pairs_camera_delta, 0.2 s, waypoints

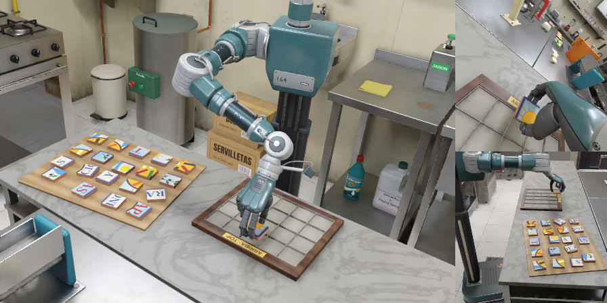R 74 199 1274, -7 85 51, -55 39 -73, 49, tips 15 15 124, 24 79 125, 6 79 125, -10 42 56, -22 42 51. Base. Camera 897, 6 -85 -52

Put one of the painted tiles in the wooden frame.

position x=+58 y=+20 z=-14 rotation rx=+0.0 ry=+0.5 rz=+0.2 grip=-15 thumb thumb_x=+1 thumb_y=+15 thumb_z=-2 index index_x=-1 index_y=-7 index_z=-1 middle middle_x=+0 middle_y=-7 middle_z=-2 ring ring_x=+0 ring_y=-1 ring_z=+1 little little_x=+0 little_y=+0 little_z=+0
